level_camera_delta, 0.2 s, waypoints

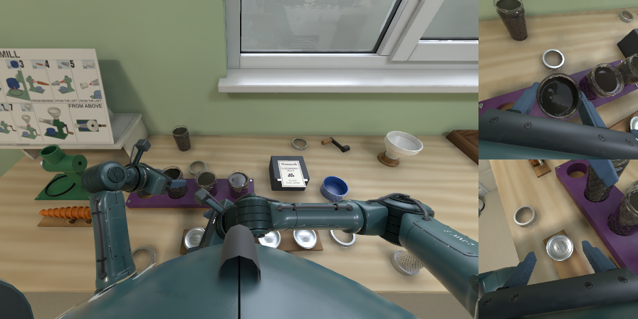R -100 478 186, -60 78 17, 27 0 96, 86. L -210 461 350, 34 75 57, 86 0 -51, 67. Base. Head 0 47. Camera 563, 0 73 68, 100 0 0

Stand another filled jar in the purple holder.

R499500500500500500500 L500520500501499501490 B500500500 E501500
